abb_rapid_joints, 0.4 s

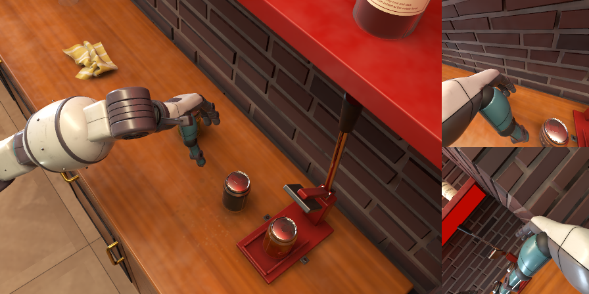R joints 44 31 9 143 34 -62 97, 655 -231 256, 62 78 -10, 79 -61 6, 119, tips 21 -14 152, 30 130 154, 6 130 155. L joints 94 35 -38 97 33 -94 81, 907 213 168, 28 -35 -89, -77 -64 1, 99, tips 22 2 153, 30 -117 155, 6 -118 155. Torso joints 360. Camera 554 -223 954, 38 42 -82, 79 -61 6
T_ROB_R: MoveAbsJ [44.1,30.9,9.5,142.7,33.7,-62.4,97.0], vmax, fine, tool0;
T_ROB_R: g_MoveTo 119.0;
T_ROB_R: Set_thumb [21.3,-13.5,151.9];
T_ROB_R: Set_index [30.0,129.6,153.6];
T_ROB_R: Set_middle [5.7,130.2,154.5];
T_ROB_L: MoveAbsJ [94.0,34.7,-37.8,97.3,33.3,-94.1,81.2], vmax, fine, tool0;
T_ROB_L: g_MoveTo 99.4;
T_ROB_L: Set_thumb [21.5,2.3,153.3];
T_ROB_L: Set_index [30.1,-117.3,154.6];
T_ROB_L: Set_middle [5.9,-117.8,155.0];
Set_torso [360.2];

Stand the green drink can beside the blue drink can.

T_ROB_R: MoveAbsJ [44.1,30.9,9.4,142.6,33.6,-62.4,97.0], vmax, fine, tool0;
T_ROB_L: MoveAbsJ [93.7,39.3,-35.7,94.4,33.1,-93.6,80.5], vmax, fine, tool0;
T_ROB_L: g_MoveTo 99.5;
T_ROB_L: Set_thumb [21.8,2.1,153.4];
T_ROB_L: Set_index [30.0,-117.0,154.5];
T_ROB_L: Set_middle [6.0,-118.0,155.0];
